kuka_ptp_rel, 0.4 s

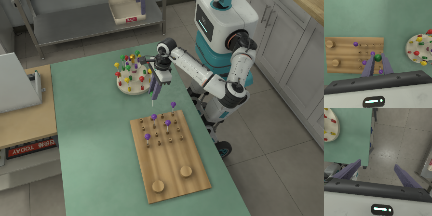R joints 113 79 -89 107 -78 111 -150, 370 -420 232, 0 0 -100, 0 -100 0, 128. L joints 98 56 -77 107 89 -99 58, 485 269 222, 24 0 -97, 12 -99 2, 26. Torso joints 323. Base. Camera 676 1048 1148, -18 -59 -79, -96 29 0

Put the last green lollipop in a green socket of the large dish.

R: PTP_REL {A1 -0.01, A2 0.01, A3 0.00, A4 -0.03, A5 -0.01, A6 -0.01, A7 -0.05}
L: PTP_REL {A1 -1.19, A2 -11.78, A3 1.91, A4 -1.04, A5 2.55, A6 1.38, A7 -3.25}
L: GRIP(19.6)
